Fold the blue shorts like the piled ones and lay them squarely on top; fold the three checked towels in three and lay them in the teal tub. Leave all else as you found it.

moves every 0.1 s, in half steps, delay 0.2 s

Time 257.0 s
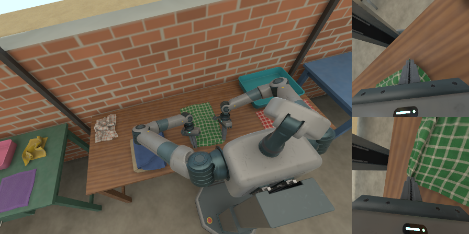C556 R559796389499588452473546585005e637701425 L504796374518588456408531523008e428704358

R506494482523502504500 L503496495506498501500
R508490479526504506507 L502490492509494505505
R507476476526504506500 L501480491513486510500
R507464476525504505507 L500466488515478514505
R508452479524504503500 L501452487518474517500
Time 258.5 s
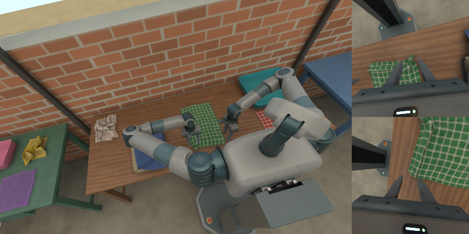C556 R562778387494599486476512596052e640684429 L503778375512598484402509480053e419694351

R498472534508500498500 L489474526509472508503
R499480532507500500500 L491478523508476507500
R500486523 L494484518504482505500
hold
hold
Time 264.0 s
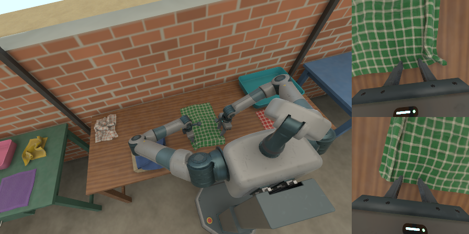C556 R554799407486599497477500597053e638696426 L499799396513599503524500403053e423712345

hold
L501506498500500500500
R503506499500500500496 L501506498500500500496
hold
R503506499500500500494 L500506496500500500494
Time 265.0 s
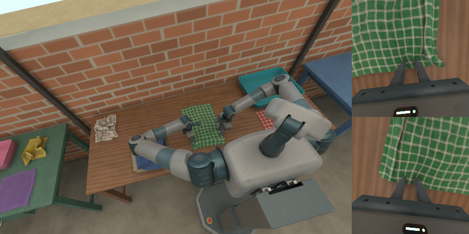C556 R554799407486599497477500597033e639696426 L499799396513599503523500403033e423712345

R504506498500500500495 L501504498500500500495
hold
R504506498500500500495 L499504497500500500495
hold
R504506498498500499494 L499504497500500500495
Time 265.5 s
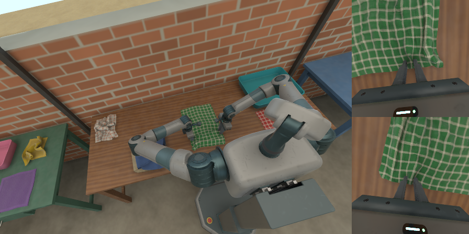C556 R554799407486599497476500597019e639696426 L499799396514599503523500403018e423712345

hold
R503504499500500500495 L501504498500500500495
hold
R502504497500500500494 L501504498500500500494
R502504497500500500494 L501504498500500500494
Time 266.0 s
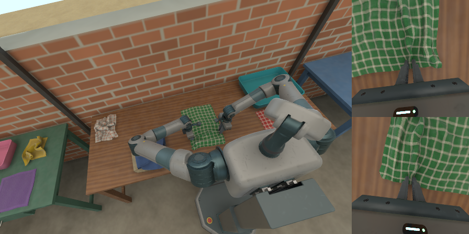C556 R554799407486599497476500597013e639696426 L499799396514599503524500403013e423712345

R502504497500500500494 L499504497500500500494
R502504497500500500494 L499504497500500500494
R504504498500500500494 L500504496500500500495
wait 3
R503500499 L501498498
R503492499 L501492498
R503484499 L502484497e499488509
R501474498 L502474497
R501466498 L502466497
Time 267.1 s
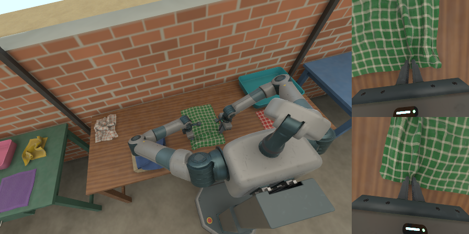C556 R555799407486599497476500597011e639696426 L499799396514599503524500403011e423712345

R501464498 L502462497502500501500
R500462500 L501462498
R502462501503500499500 L503462499
R502462501 L501462498502500501500
R503462499e501472505 L501462498
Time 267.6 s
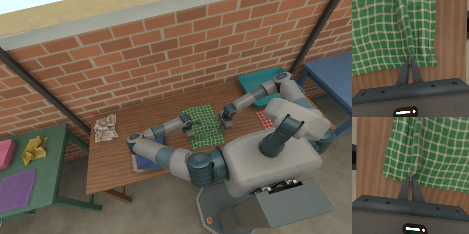C556 R554792407486599497476500597011e640692427 L499792396514599504524501403011e421708346

R503462499502500501500e501470505 L502460497502500501500
R503462499 L502462497502500501500
R503464499502502501500 L502464497
R502466501 L502466497502500501500
R501472498503500499500 L503470499
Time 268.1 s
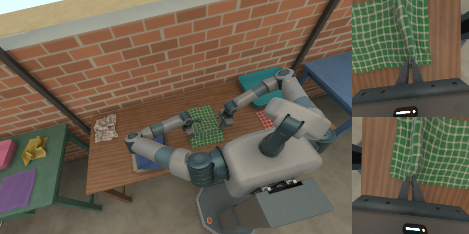C556 R555785407486599499477498597011e641686428 L499785395513599505524502403011e420705346

R501478498 L504476498502500501500
R501484498
L501492498
R501496498
hold
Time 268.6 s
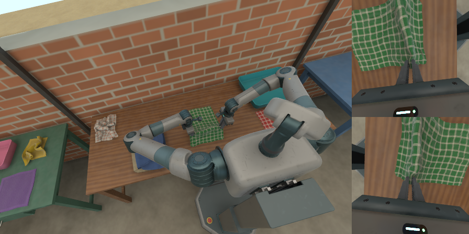C556 R555780407486599500477497597011e641683429 L499780395512599506524503403011e420703346

hold
R501486503502502501500 L501484503503500499500
R499470509 L500470507
R500446516503502502500 L499446513504500500500
R501430522503500502500 L500430519
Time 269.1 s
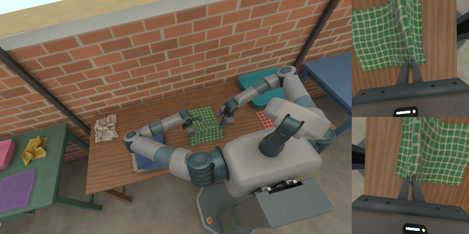C556 R555778408486599501477496597011e641682429 L499778396513599507524504403011e419702346

R503416527504500500500e514438504 L502416524505500503500
R503408530504500500500e512430503 L504408528
R507404532504500500500e518426501 L506402529506500501500
R508402530506500501500 L506402529
R508400530 L509400528506500501500
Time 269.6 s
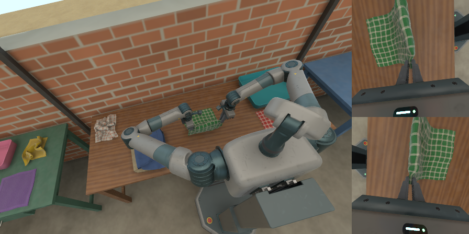C556 R555762414485599503478493597011e644671429 L499762401512599510524507403011e419694350

R509402528506500501500 L511402528506498501500e510444534
R510402529506502501500 L511402528506498501500
R513404529506502501500 L511402528506498501500
R515402530506502501500e524438486 L514402527506500501500
R519402530506500501500e526436483 L518402529506500501500
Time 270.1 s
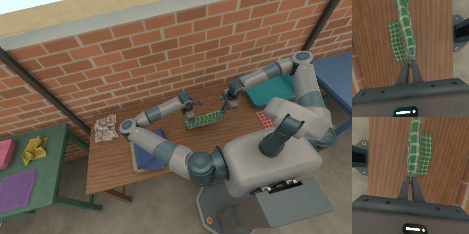C556 R556743420484598508478489597011e649657428 L501743407511598514525511404011e420683356

R522402529506500501500 L523402528508500502500
R525404529506500501500 L525404529
R528404528506502501500 L528404528508498502500
R528404528508502502500 L529404529506498501500
R529408526508502502500 L530408527508498502500
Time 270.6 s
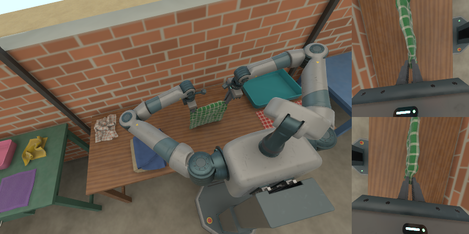C556 R560723426483598512479485597011e656645424 L505723413510598519525516404011e424673363

R530414525 L530414525
R525428520504500500500 L525428520506500501500
R521444515504500500500e519472483 L521444515
R511466509 L514464508
R505482503 L505482503502500501500
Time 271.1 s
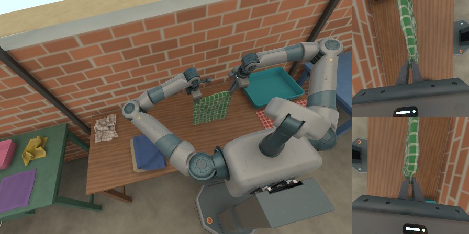C556 R566706432482597516480480596011e663638419 L511706419508597523526520405011e430663370

hold
hold
hold
hold
hold
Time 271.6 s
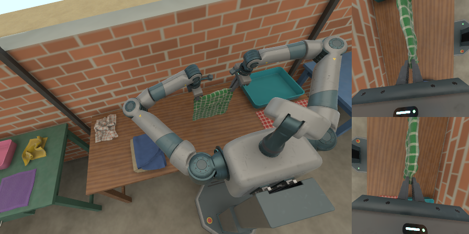C556 R566705432482597517480480596011e664636418 L511705419508597523526520406011e431662370

hold
hold
hold
hold
hold
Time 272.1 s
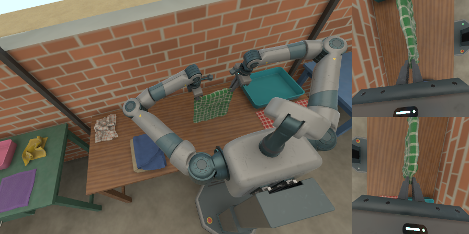C556 R566705432482597517480479596011e664636418 L511705419508597523526520406011e431662371

hold
hold
hold
hold
hold
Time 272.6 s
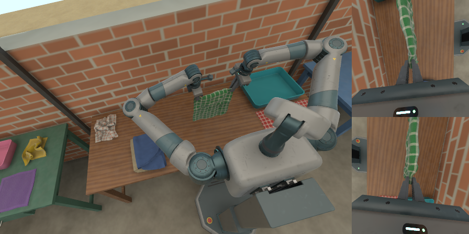C556 R566705432482597517480480596011e664636418 L511705419508597523526520406011e431662371

hold
hold
hold
hold
hold
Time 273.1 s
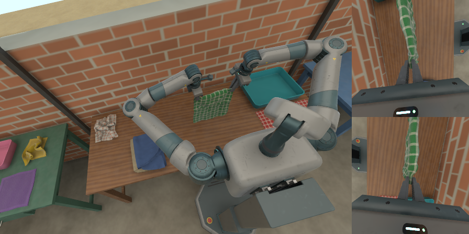C556 R566705432482597517480480596011e664636418 L511705419508597523526520406011e431662370

hold
B500499500
B500494500
B500486500
B500477500
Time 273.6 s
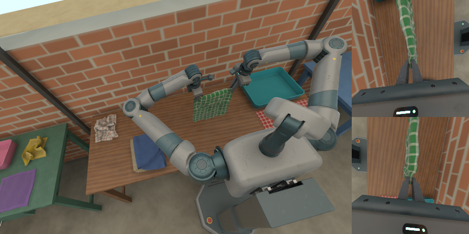C556 R567705432482597517480480596011e664636419 L511705419508597523526520406011e432662371

B500469500
B501462500
B501455500
B501449500
L501498498 B500444500
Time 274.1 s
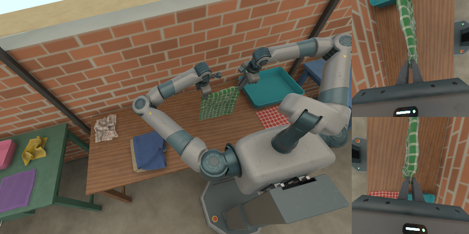C556 R586705437482597517480480596011e681636423 L530705424508597523525520405011e448662375

R504498498 B500439500
B500434500
B501430500
B501428500
B501426500
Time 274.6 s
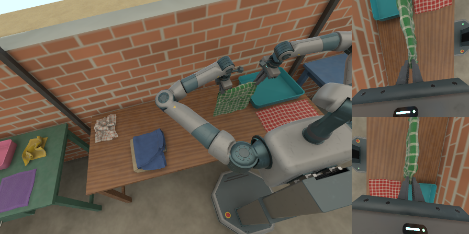C556 R614705444482597517480479596011e711636430 L558705431508597523526521406011e478662382

B501424500
B501423500
B500424500
B500426500
B500428500
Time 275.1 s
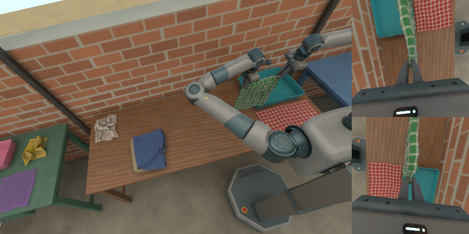C556 R652705454482597517480480596011e749636440 L596705441508597523526520406011e516662392

B501431500
B501435500
B501439500
B501444500
B500450500
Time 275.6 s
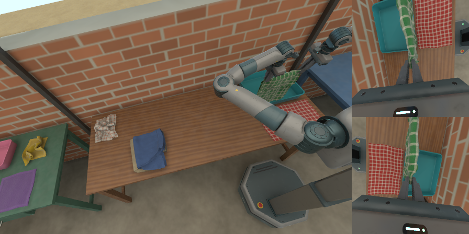C556 R689705463481597517480480596011e783636448 L633705450508597523526520406011e550662401

B500456500
B500463500
B501470500
B500478500
B500486500
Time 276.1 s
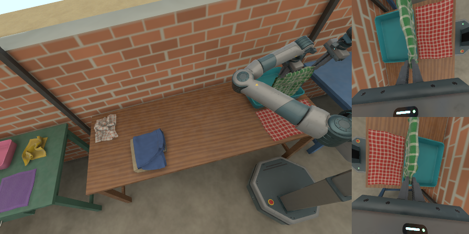C556 R707705468481597517480479596011e804636454 L652705454508597523526521406011e571662406

B500494500
hold
hold
hold
hold
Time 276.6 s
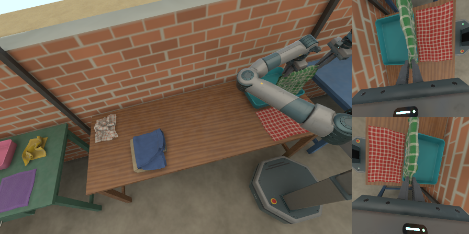C556 R710705469482597517480479596011e807636455 L654705455508597523526520406011e574662407

hold
hold
hold
hold
hold
